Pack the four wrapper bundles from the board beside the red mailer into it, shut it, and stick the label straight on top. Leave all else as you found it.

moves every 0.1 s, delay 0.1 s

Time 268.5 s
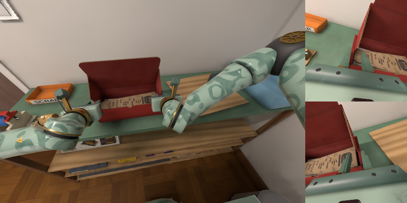C546 R510588343486548587599501515030e580529313 L438588331486547587598498517030e377560260 E490546

R502493488481499497500 L502493487482500496500
R503493489482497497500 L504491487482501497500
R503493491484495497500 L507489487483502499500
R503496498489490497500 L512484491488508503500
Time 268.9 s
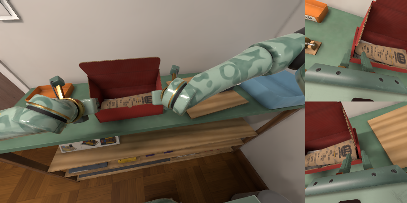C546 R511586338488568572599501516030e586523310 L439585326488567574598498518030e378553263 E490546

R504499504495484497500 L516480495494514506500
R505500508498481497500 L518478498498516507500
R504500508499481497500 L519478500499516508500
R504501508499481497500 L518479501499517508500
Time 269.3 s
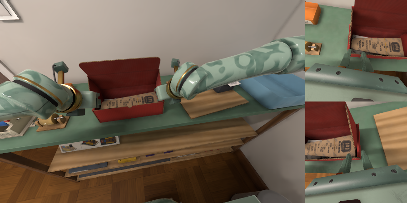C546 R513585339478578558593499536030e595525307 L445577323494576565600507501030e380546267 E490546

R504501508499481497540 L518478501500517508500
R504500508499481497540 L518478502500517507500
R504500507498481497540 L518478502499517507500
R503501507498480498517 L518478503499517508500
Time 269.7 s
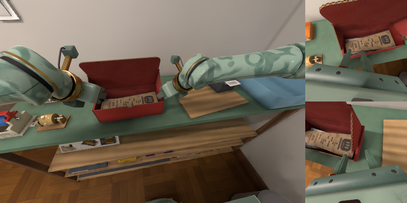C546 R514585342467580550582497558053e603528303 L452569324500576565596517479030e383541271 E490546

R503500508499480498500 L519479503500516508500
R503500508499481497500 L519479504500516507500
R503501507499481497500 L518479504500517507500
R502501507499481497500 L518480505500517508500
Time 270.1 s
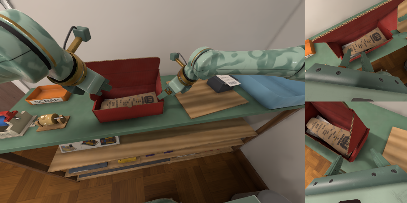C546 R516585346457583535559496581085e606531301 L461559325508578563584528454030e388535276 E490546

R502501507499481497500 L520481506500517508500e517495514
R501501507499481497500 L521481508500517507500
R500501508499481497500 L520482509499516507500
R499500508499480497500 L520482510500516508500
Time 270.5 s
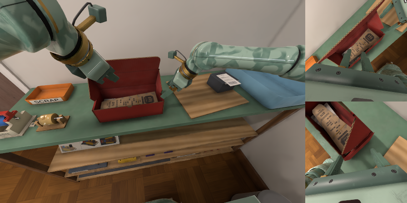C546 R517586349452585521534496594085e605533302 L469550328515579559566536434030e395532281 E490546

R499501508498480497500e486502509 L521484511500517508500
R498501508498481498500 L522486513500517507500
R497502509499481498500 L521488515500517507500
R497502508499482497500 L521491516500516507500
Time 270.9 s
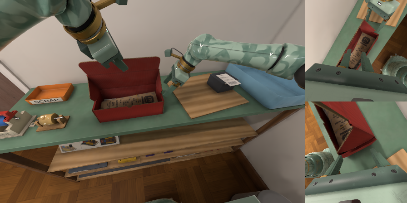C546 R516586353452587504506498600085e600535306 L478543333520582554543542420030e404529286 E490546

R497503507499484497500 L519493516500515507500
R494510504500490498500 L515496513500513506500
R492517501500495499500 L510498510501510504500
R493517499 L505499505501505502500
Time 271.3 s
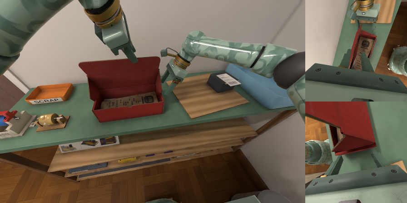C546 R514589356455589492483500599085e592537310 L486540340523585548520544412030e414529291 E490546

R496513499
R499507499
hold
hold
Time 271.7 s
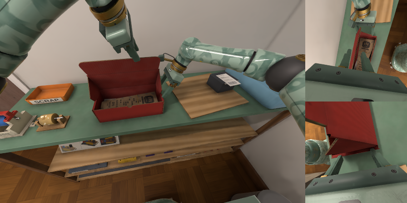C546 R512593356455589492482500598084e590540311 L487540342523585547515545412030e416529292 E490546

hold
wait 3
L499499501
hold
hold
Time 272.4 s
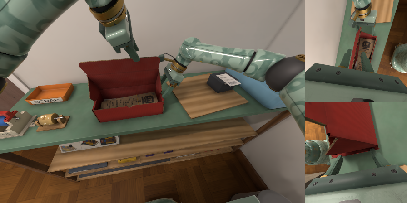C546 R512593356454589492482500598084e590540311 L487540342523585547515545412030e416529292 E490546

hold
L504506504499500500500
L507512507e509511505
L507516510
L505517510
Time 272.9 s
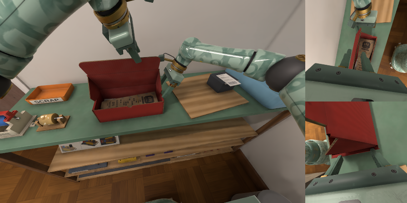C546 R512593356454589492482500598084e590540311 L489543343523585547515544412030e418531293 E490546

L504516509
L503513507
L502507504
hold
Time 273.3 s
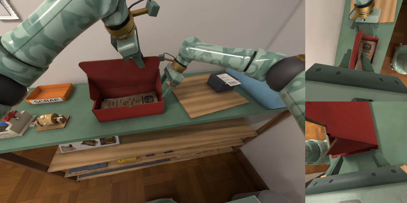C546 R512593356454589492482500598084e590540311 L490549346523585547515544412030e420537294 E490546

hold
L500499500500500500470
hold
L500500500
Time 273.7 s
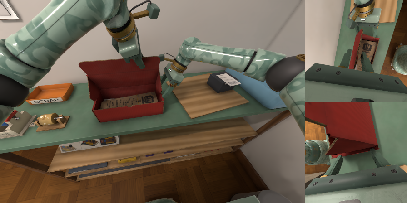C546 R512593356454589492482500598084e590540311 L491550347523585547515544412023e420537294 E490546

hold
hold
L500501498503500500500
L500502497507499501500
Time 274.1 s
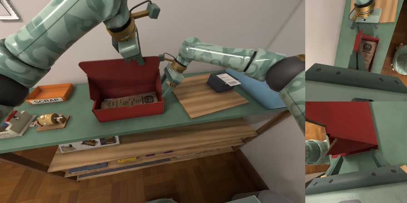C546 R512593356454589492482500598084e590540311 L491550347523585547515545412002e420537294 E490546

L500503496512499502500
L501504495516500503500
L501505495518500503500
L500505495518500503500
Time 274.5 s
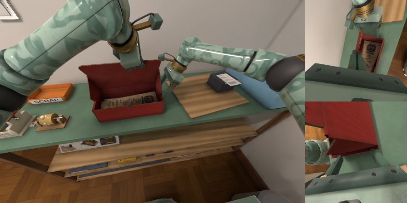C546 R512593356454589492482500598084e590540311 L491551345520575563513562422002e417540293 E490546

L500505496518500503500e494518497
L500506497519499503500e498520498
L500506497519499503500
L500506498519499503500
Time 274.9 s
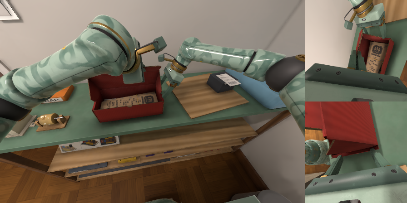C546 R512593356454589492482500598084e590540311 L492554342518557580510580441002e415547293 E490546

L500506499519499504500
L500507499520499504500
L499507499520499503500
L499507500519499503500
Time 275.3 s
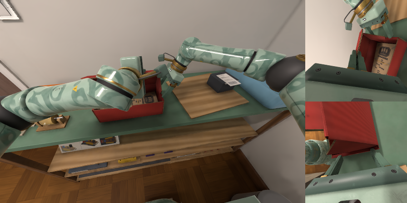C546 R512593356454589492482500598084e590540311 L492556341515534593506593464003e414555291 E490546

L499507500518499503500
L499507500519499503500
L499507501519499503500
L499507502519499503500
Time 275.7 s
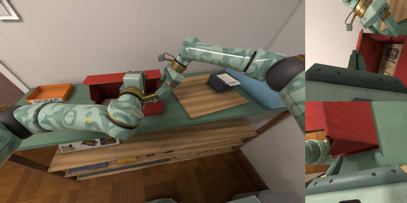C546 R512593356454589491482500598084e590540311 L492560340514510598502599490003e413561289 E490546

L499507502519500503500
L499507502519500503500
L499507503518499503500e502504499
L499507503518499503500e504503500
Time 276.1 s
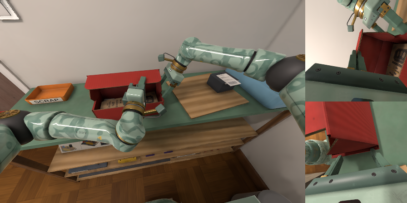C546 R512593356454589492482500598084e590540311 L492563340515484598497599517002e412565288 E490546

L499507504519499503500e505505500
L499507504518499503500e506507501
L499505503515499502500
L499503503511500502519
